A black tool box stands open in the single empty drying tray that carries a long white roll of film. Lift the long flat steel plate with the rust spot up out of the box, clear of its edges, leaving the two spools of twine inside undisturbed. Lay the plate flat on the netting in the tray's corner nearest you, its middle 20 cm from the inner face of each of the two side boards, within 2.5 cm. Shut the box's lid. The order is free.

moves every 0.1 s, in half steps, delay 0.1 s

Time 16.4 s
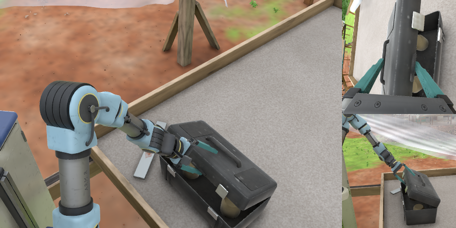C546 R534747427575564516447573457080e451633385

R482558487506500495500e534528539
R483550489e530524532
R485536488
R485526488
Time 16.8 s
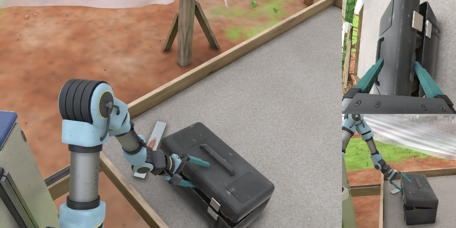C546 R530760425578560519450577460080e457638392

R487522489
R491520491
R495520494
R498518496
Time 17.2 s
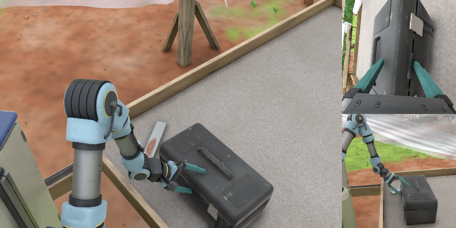C546 R528765423578560519450577460080e457641396

hold
hold
R490496498e505490488
R479482499e505476470
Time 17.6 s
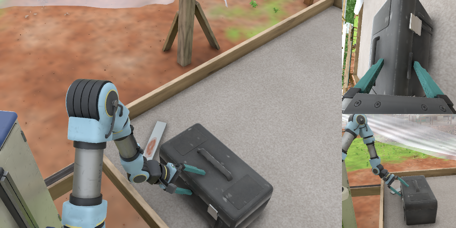C546 R527766423578559519451578460080e458641396

R474456502e491462453
R471438506e492452437
R472424508e496446423
R478418509
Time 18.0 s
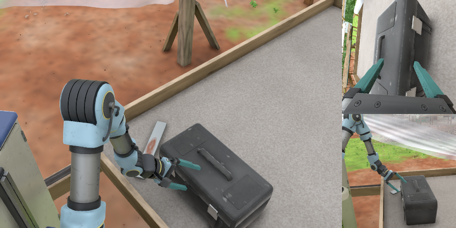C546 R521755424577560519450577459080e457631383

R480422510
R485434510e501470436
R490452507e508480455
R493468504
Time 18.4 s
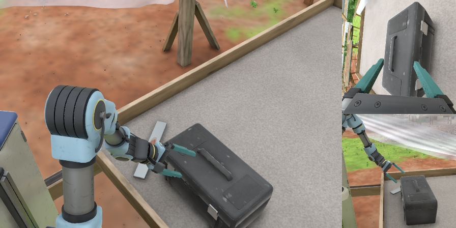C546 R517740426577561519450576459080e456624369

R495484503
R498494501
hold
hold
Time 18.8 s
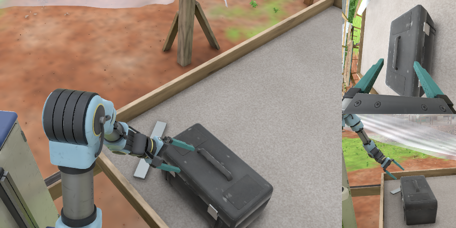C546 R516737426577561519450576459080e456623367

hold
hold
R502500499
hold
hold
R501500497
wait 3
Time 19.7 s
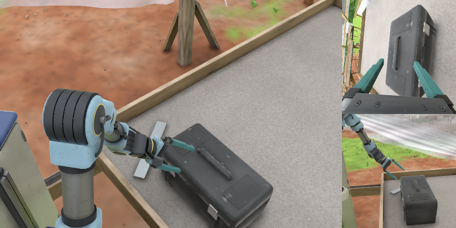C546 R517737426577561519450576459080e456623367

hold
R500498500
hold
hold
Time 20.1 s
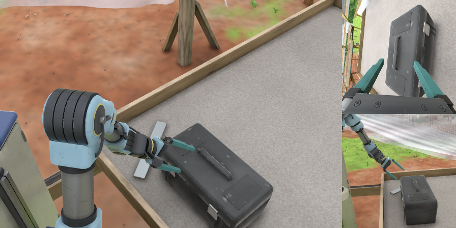C546 R517737426577561519450576459080e456623367

hold
hold
hold
hold
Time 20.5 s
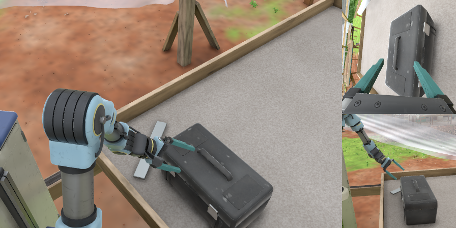C546 R517737426577561519450576459080e456623367

done
